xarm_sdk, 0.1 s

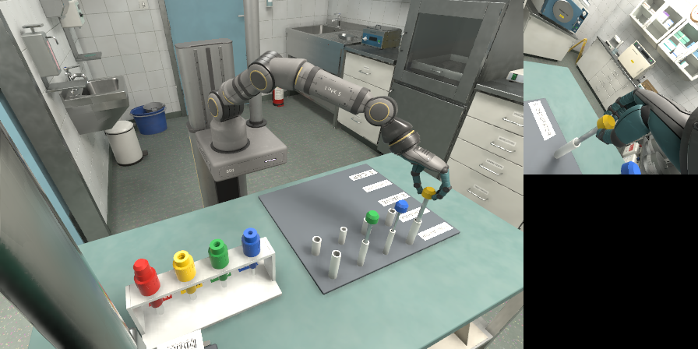R 665 289 178, 20 8 -98, 91 35 22, 20, tips 13 22 104, 18 55 105, 3 54 105. Base. Camera 978 -251 595, -76 31 -58, 40 92 -3
arm.set_servo_cartesian([664.9, 289.3, 178.0, 167.5, -0.2, 110.9])
arm.set_gripper_position(213)
arm.move_thumb(12.8, 22.0, 104.0)
arm.move_index(17.8, 55.4, 105.2)
arm.move_middle(3.1, 54.1, 105.4)
base.move(0.0, 0.0, 0.0)

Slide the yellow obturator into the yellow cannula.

arm.set_servo_cartesian([664.2, 287.5, 234.6, 167.4, -0.3, 110.9])
arm.set_gripper_position(59)
arm.move_thumb(13.3, 28.6, 102.7)
arm.move_index(17.5, 51.3, 104.2)
arm.move_middle(3.3, 51.6, 104.6)
